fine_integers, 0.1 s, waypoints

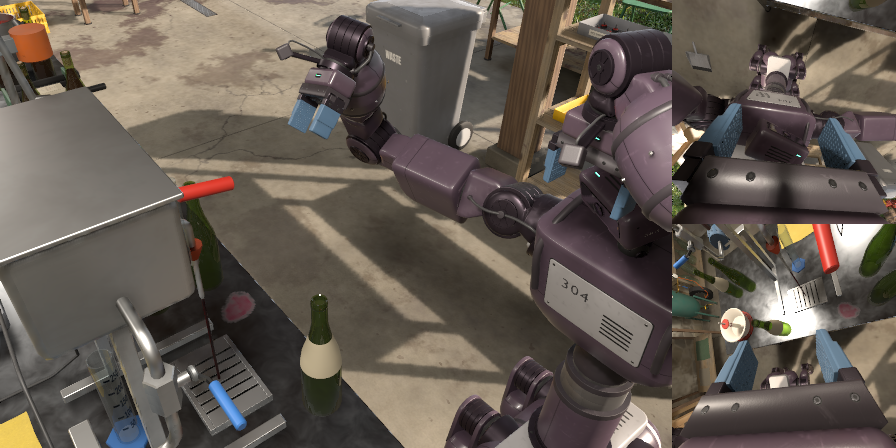R 450 -483 1394, 67 19 -72, -6 -95 -30, 73. L 318 -11 1468, 0 0 -100, 0 -100 0, 94. Camera 963 303 1913, -46 -63 -62, -81 59 0
44978,-48261,139447,-26842,2318,-10139,7266,31781,-1130,146803,31397,-9,33,9400

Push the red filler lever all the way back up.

50445,-52357,134234,-24254,3086,-13404,7266,31709,-1074,146827,31398,18,-2,9400
